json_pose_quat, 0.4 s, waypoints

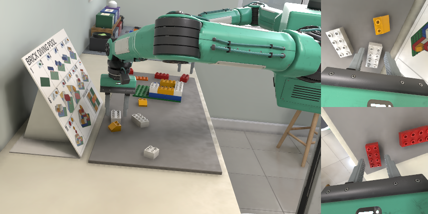R 506 -372 60, 0 0 -100, 100 1 0, 46. L 620 214 45, 0 0 -100, 93 37 0, 46. Base. Camera 239 1287 523, 20 -91 -37, -96 -25 10
{"right": {"position": [0.506, -0.372, 0.060], "rotation": [0.001, -0.704, -0.710, -0.001], "gripper": 0.046}, "left": {"position": [0.620, 0.214, 0.045], "rotation": [0.001, -0.561, -0.828, 0.000], "gripper": 0.046}, "base": [0.000, 0.000, 0.000]}

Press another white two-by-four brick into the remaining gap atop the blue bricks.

{"right": {"rotation": [0.000, -0.702, -0.712, -0.001]}, "left": {"position": [0.620, 0.214, 0.030], "rotation": [0.001, -0.567, -0.824, -0.002], "gripper": 0.006}}
